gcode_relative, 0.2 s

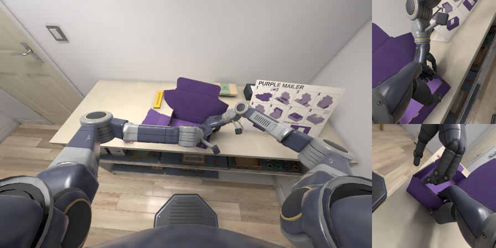R 494 -140 28, 0 9 -100, 6 99 9, 4, tips 16 43 121, 20 63 126, 5 61 125, -12 60 120, -28 60 109. L 410 -95 88, 4 -6 -100, -81 59 -6, 44, tips 15 -17 124, 22 -74 126, 4 -77 125, -12 -77 122, -28 -79 109. Base. Head 0 54. Camera 101 0 655, 59 0 -81, 0 -100 0

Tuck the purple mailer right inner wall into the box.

T1 G91 G1 X-0.3 Y0.0 Z0.2 A0.0 B0.0 C0.0 S0.0
T2 G91 G1 X-0.4 Y-0.1 Z9.1 A0.0 B0.0 C0.0 S51.3
T2 M100 (index) 0.0 -1.1 -0.7
